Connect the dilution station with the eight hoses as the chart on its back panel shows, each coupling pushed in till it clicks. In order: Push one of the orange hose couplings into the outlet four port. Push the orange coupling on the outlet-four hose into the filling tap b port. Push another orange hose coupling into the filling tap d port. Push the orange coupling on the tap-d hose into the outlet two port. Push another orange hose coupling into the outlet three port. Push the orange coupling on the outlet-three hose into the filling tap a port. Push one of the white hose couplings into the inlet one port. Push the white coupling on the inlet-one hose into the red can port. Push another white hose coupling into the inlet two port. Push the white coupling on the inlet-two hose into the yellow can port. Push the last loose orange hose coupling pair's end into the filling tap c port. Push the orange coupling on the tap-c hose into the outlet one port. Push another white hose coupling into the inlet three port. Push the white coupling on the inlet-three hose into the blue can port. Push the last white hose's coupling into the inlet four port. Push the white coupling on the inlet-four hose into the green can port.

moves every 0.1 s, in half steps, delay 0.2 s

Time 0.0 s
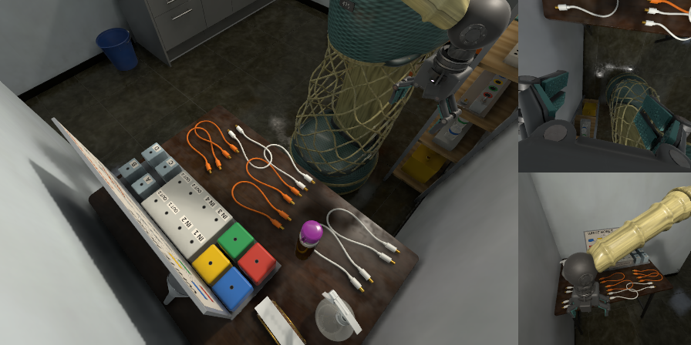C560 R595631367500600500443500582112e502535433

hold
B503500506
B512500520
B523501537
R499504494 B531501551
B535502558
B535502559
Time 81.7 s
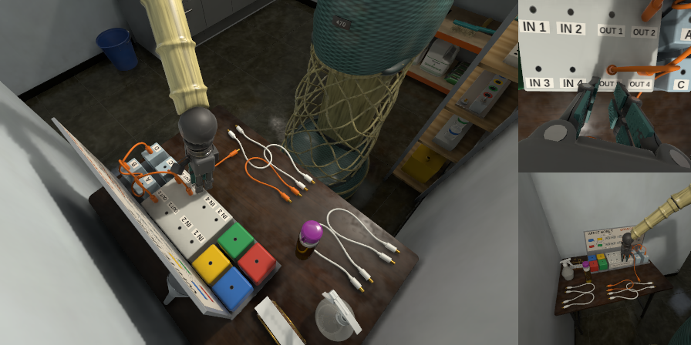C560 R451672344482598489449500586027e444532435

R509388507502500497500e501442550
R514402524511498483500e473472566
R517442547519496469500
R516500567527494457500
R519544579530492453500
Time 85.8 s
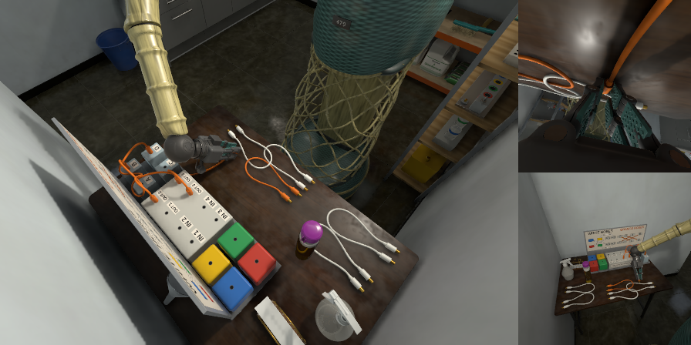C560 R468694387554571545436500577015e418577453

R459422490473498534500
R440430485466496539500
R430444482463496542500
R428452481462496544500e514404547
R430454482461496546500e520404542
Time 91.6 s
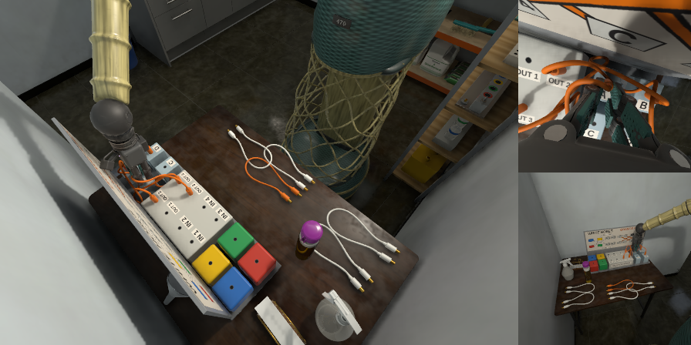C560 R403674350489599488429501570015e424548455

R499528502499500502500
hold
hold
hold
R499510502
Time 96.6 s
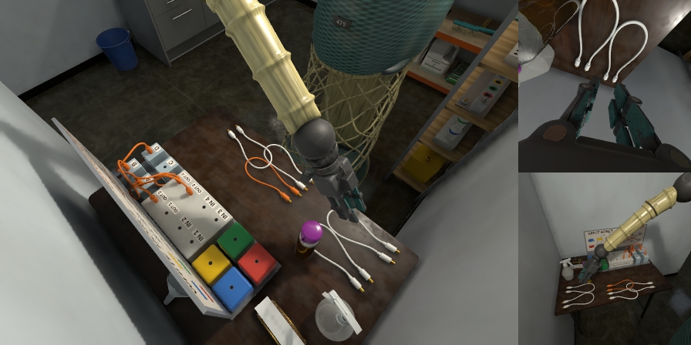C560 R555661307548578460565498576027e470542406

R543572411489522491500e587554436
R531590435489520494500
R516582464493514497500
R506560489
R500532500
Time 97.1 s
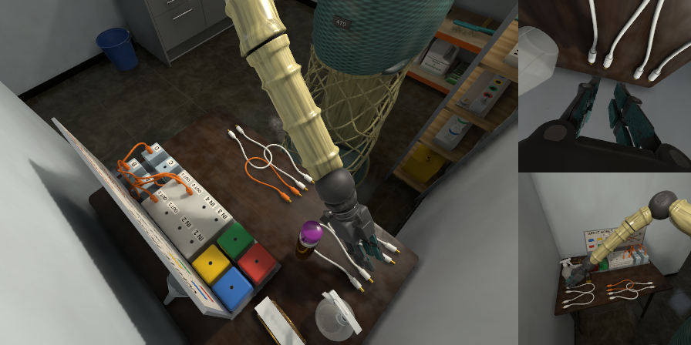C560 R565680287545571447577499564027e488558391

R502512501497502500500
hold
R500500500
hold
hold
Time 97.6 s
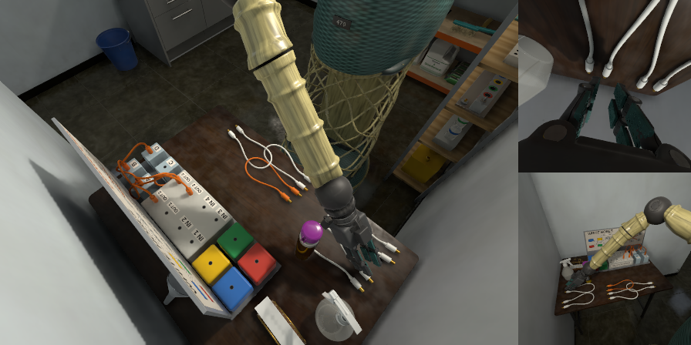C560 R565684287545570445578500563027e490560390

hold
R500500500
hold
hold
hold
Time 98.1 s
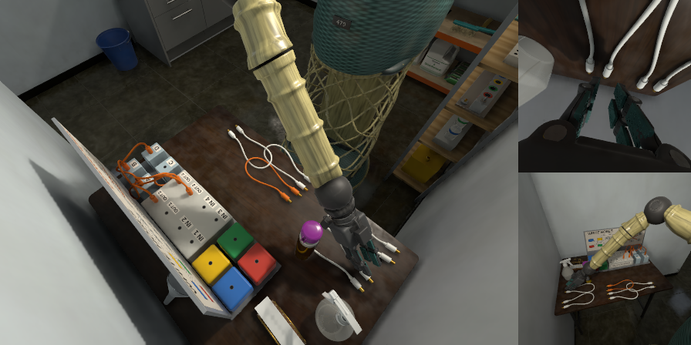C560 R565684287545570445578500563027e490560390

R500500500
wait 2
R505512494
R510524488
R512530484502498501500
R511528483
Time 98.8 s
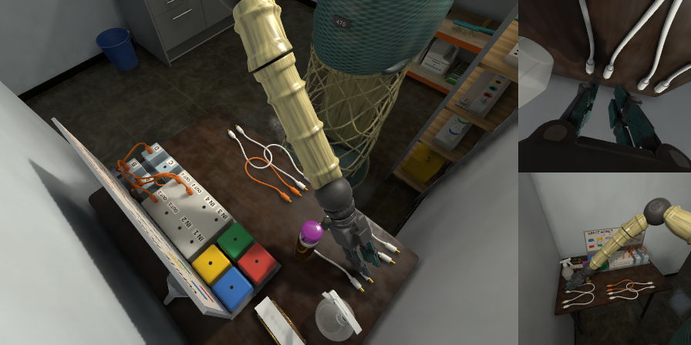C560 R566687286545570445578499563027e490563389

R509532489
R505534494
R502526497
R501514498
R500506500
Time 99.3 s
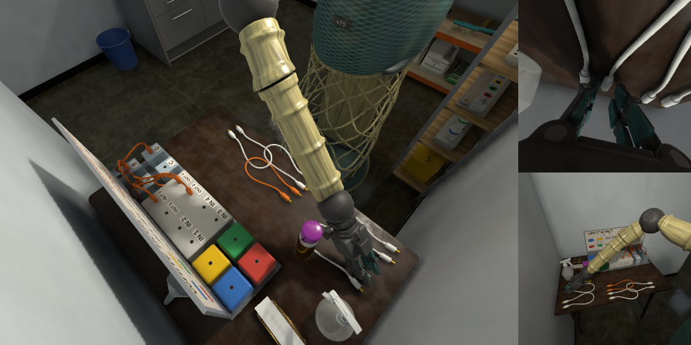C560 R568695283545571446577499563027e492572387

hold
hold
R500506500500500500490
R502506501500500500490
R502506501500500500490
R500506500500500500482
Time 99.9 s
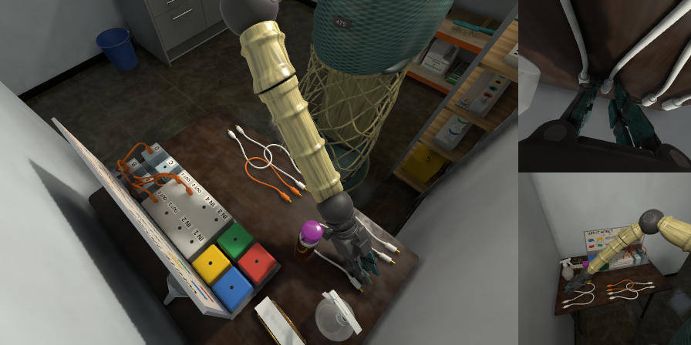C560 R568695283545571445577500563018e492572387

hold
hold
hold
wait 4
R501478498502500501500
R500446500503498502500
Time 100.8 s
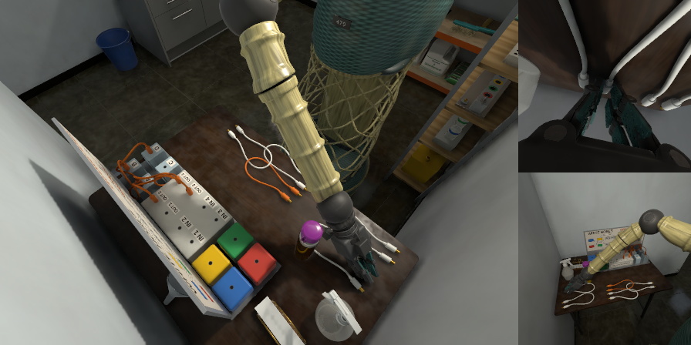C560 R568695283545571445577500563015e492572387

R495406506508494506500
R486384517512490510500e465422531
R467384538514486511500e442422543
R448398558516484512500
R439406569517482514500
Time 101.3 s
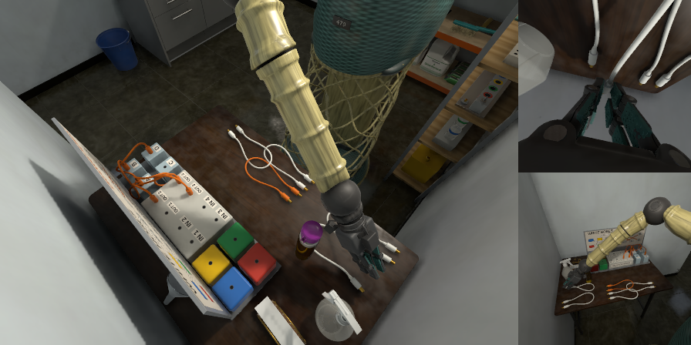C560 R565675285543576452574500567015e487553393

R436412574517482517500
R434416576516482518500e444432563
R433416577518480519500e454432563
R433416577519478521500e463434562
R432414576518478522500e471434562
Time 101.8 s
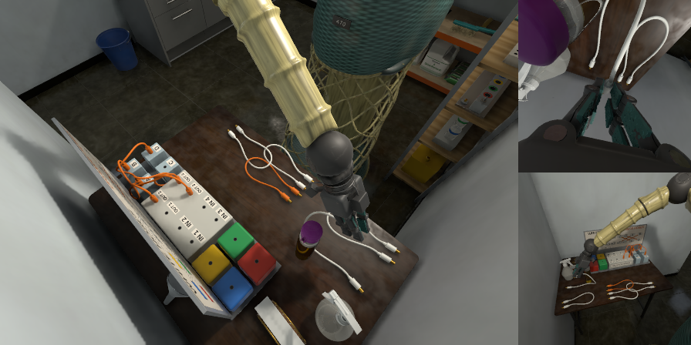C560 R548651305537588469563501578015e471533410

R433416574517478524500e480434561
R433416574518478525500e488432560
R433416574517478527500e495432560
R433416574516478528500e501432562
R432416576515478530500e507432565
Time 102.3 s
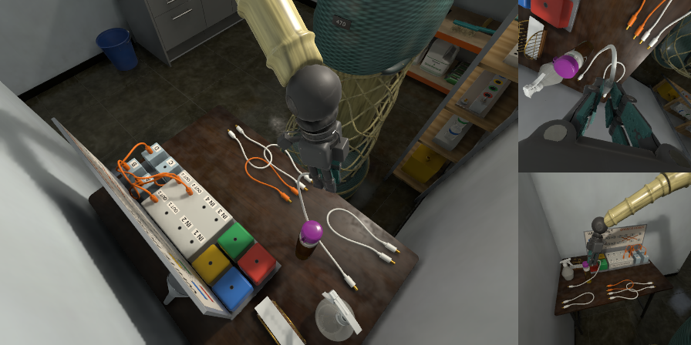C560 R530628325521597488546501589015e466514427

R432416576515478530500e509434566
R428418571513476531500e514436565
R423430558512474533500e519444556
R413474515510474536500
R408522467508474537500
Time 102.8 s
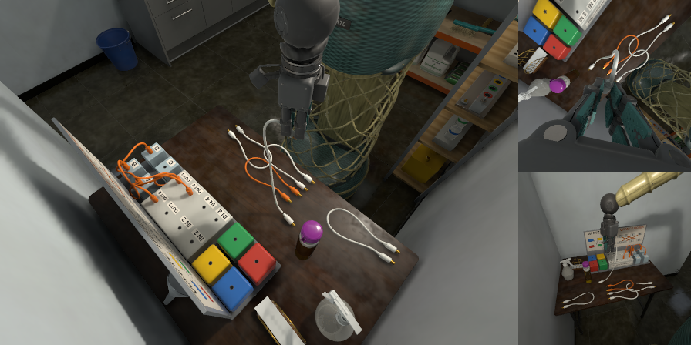C560 R511606344495600501526501596015e468497445

R409556435507476536500
R415568424505478532500e533534427
R416568425501478531500e533538427
R416566425499478530500e528544430
R416568423497478529500e524550435
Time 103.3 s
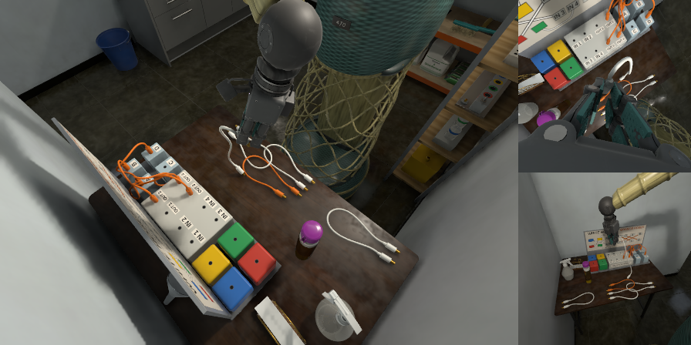C560 R487615333465594503505498600015e475504430

R417570421496480527500e523554436
R416570423496480527500e519560438
R419570425496480525500e515566440
R428582433494482523500
R441596445492484522500
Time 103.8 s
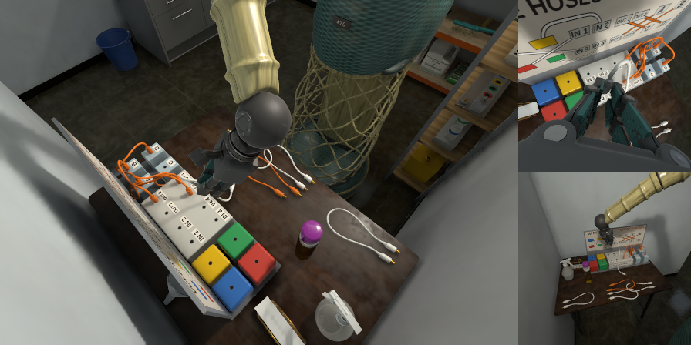C560 R465633312444583494487499599015e480520413

R465614467494484521500
R487620487495486516500
R498600496497490510500
R500568500
R502534501
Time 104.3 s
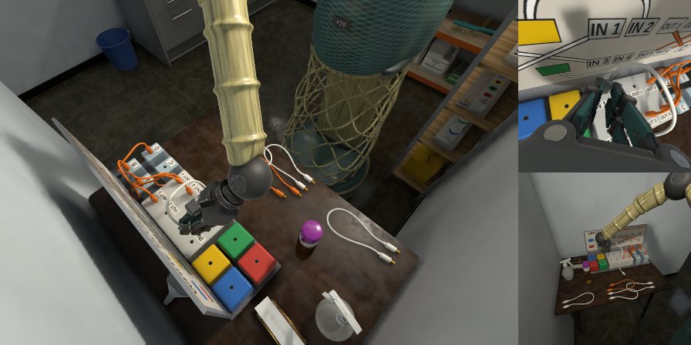C560 R454661302432572483475499597015e484539400

R502510501
R502502501
hold
hold
hold
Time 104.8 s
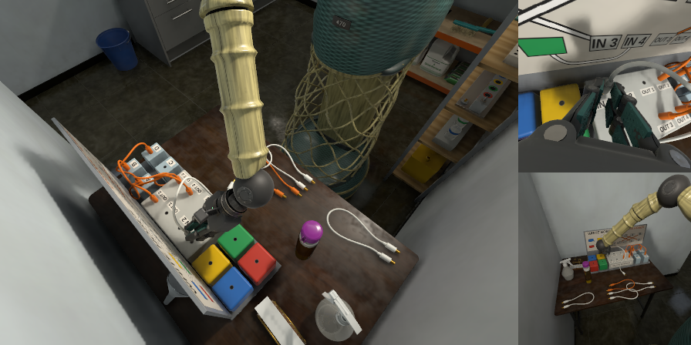C560 R454668302432571482474500596015e484542398

hold
R503498500
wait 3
R500500500
hold
hold
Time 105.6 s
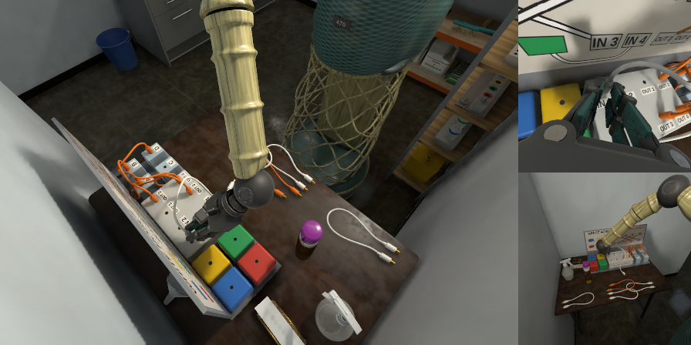C560 R454668302432571482473500596015e484542398

R502514501e506508492
R503526502503500500500e506516489
R500528500
R494518498
R496508499
hold
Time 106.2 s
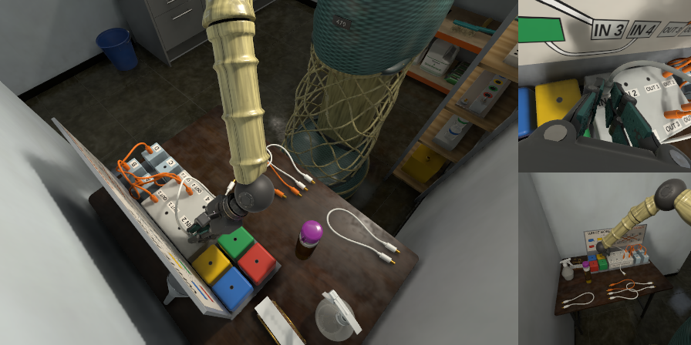C560 R454673302432571483474498596015e484546397

hold
hold
hold
R497502498
R493506497
R493508497498500499500
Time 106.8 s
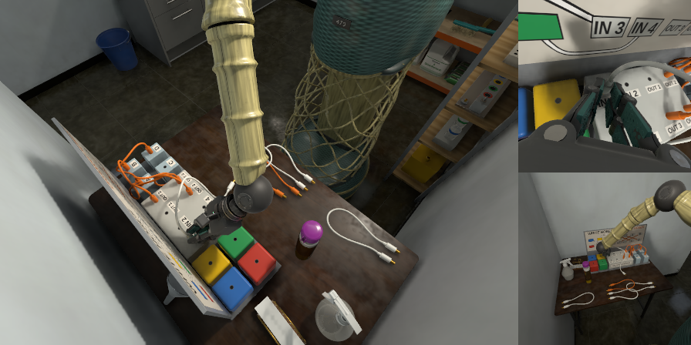C560 R453673302432571483473498596015e484546396

R493508497
R496506499500500500500
R500506500
hold
hold
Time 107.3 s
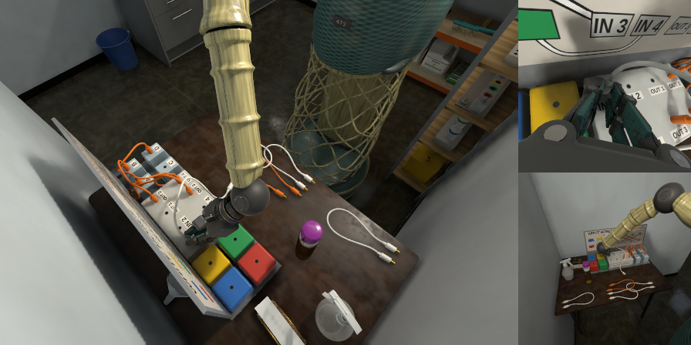C560 R452675301432571482474499596015e483548396

hold
hold
R502502501504500485500
R503502502508500471500
R502502501509500463500
R502500501510500462500
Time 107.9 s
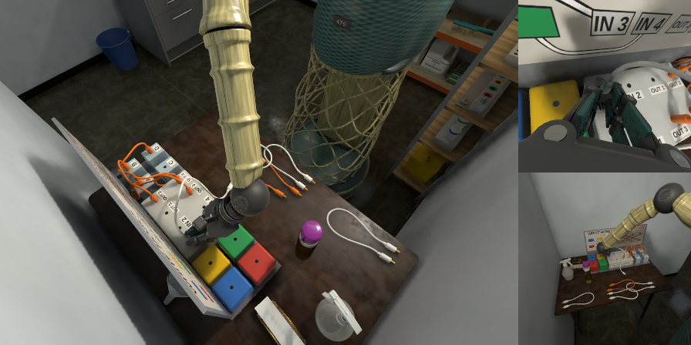C560 R452675301437576484474499597015e478548399

R503500500510500462500
R503498500510500462500
R500496500510500462500
R500496500509500463500
R498496499509500463500
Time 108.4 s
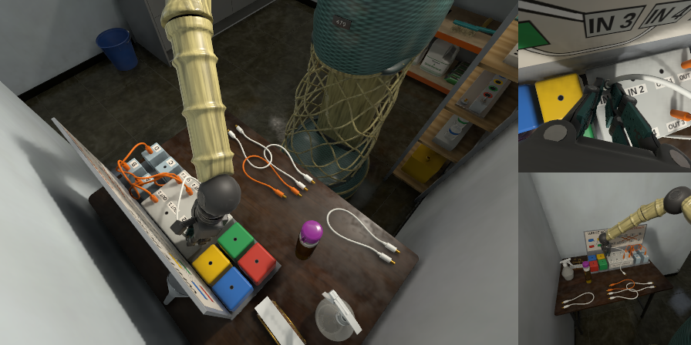C560 R452674301465593492474498597015e460555407

R500496500509500466500
R500506500504500483500
R502516501499500502500
R503522502497498510500
R502526501498498509500
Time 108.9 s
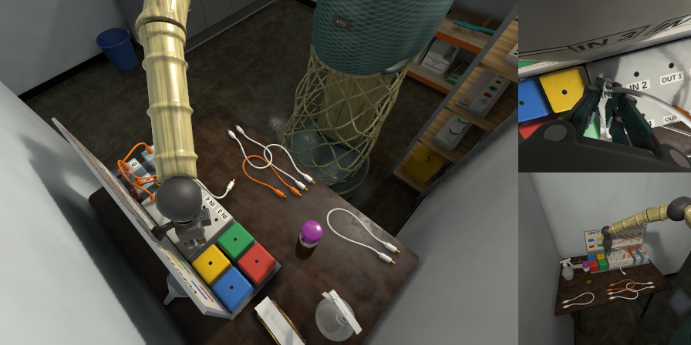C560 R451673301488599498474499597015e453563411

R499528502499500507500e513500490
R499530502e510506490
R499526502502500501500
hold
hold
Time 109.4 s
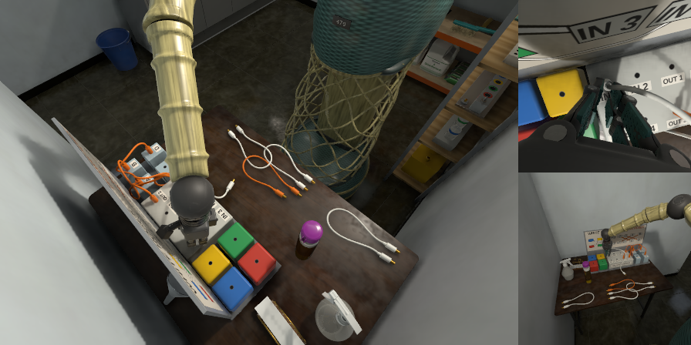C560 R452675301479598495474499596015e456560409

R500512503
R500506503501500498512
hold
hold
R500498500
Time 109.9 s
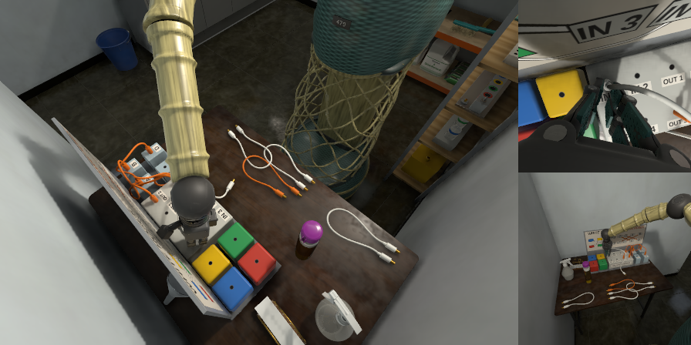C560 R452675302479598495473499596019e456560410

hold
R500498500
hold
hold
R513500503
R525498507
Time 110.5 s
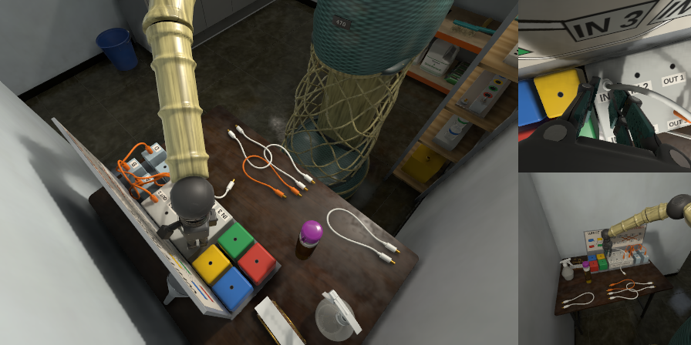C560 R452676302480598495473499596027e455561410

R532494508
R529486508
R521468506501498498500
R510446503502496497500
R507418508504486488500
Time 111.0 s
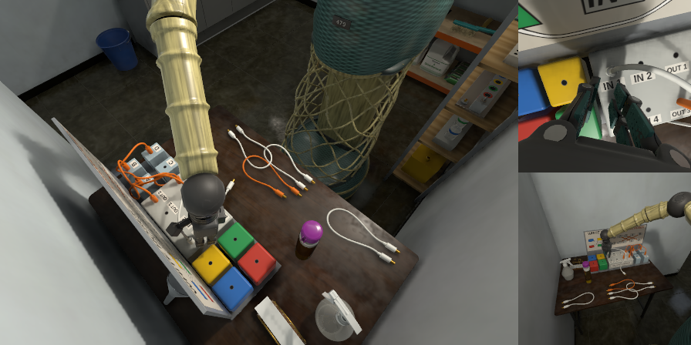C560 R458674303480598495473499596027e456556410

R511406519506474479500e464464545
R509428553510466475500
R512464587514462473500
R512490604517460473500
R509502607520460472500
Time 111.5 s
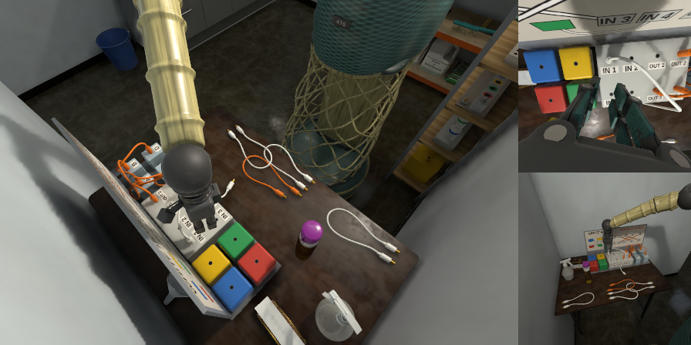C560 R461654312495600499453499588027e445548424

R510518603521460473500
R511536596524460473500
R508562583524462476500e473550514
R505586571523464480500e485560496
R508600557522468485500
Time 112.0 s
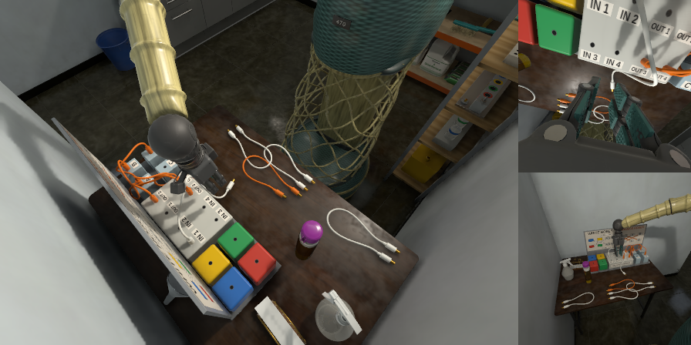C560 R463658338516597518424500565027e432557437

R505604545520472488500
R502584527512484494500
R501560511506494499500
R503528502
R502508501500500500500
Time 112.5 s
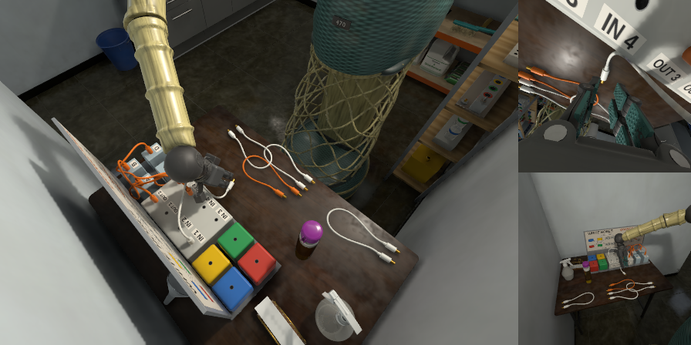C560 R464683350520591537411500546027e431573432

R500500500
hold
hold
hold
hold
